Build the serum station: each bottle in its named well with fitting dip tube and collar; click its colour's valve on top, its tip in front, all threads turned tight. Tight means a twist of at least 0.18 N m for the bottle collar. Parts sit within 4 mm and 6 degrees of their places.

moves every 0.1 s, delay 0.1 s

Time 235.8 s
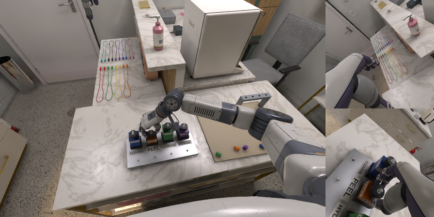C550 R488647335500600500400500500026t514525624i524566625m506566625r491541558l479540552e589600307 L454529367500600500519500402096t515512623i521394624m504394625r487393622l472396602e405525296

R501501501501553500500
R500501501500556500500
R501501501501559500500m500490497r500502499l500501500
R501501501501559500500
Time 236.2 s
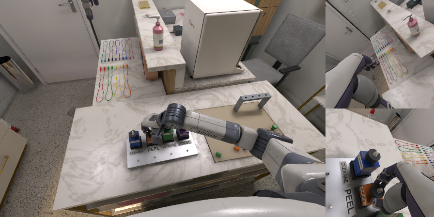C550 R489647335500600500421500562026t515525624i524566625m506566625r490541556l478541551e588609299 L454530367500600500519500402096t515512623i521394624m504394625r487393622l472396602e405525297

R501501500501559499500
R500501500500559499500e442526482
R500501500500546499500t502512497i499494498m500495498
R500501500500524499500t500501500i500500501m500500499
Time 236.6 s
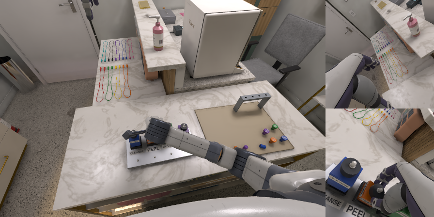C550 R489647335499600500492500600026t515525624i524566625m506566625r490543556l478542551e569622289 L454529367500600500519500402096t515512623i521394624m504394625r487393622l472396602e405525297

R500501501500495499500t500498500i500502500m500502500
R500501501500468499500t500496500i500504500m500504500
R501501501500452499500t501495499i500507499m500506500r500499502l500499501e547480517
R501500501500447499500t500496500i500505500r500497503l501498505
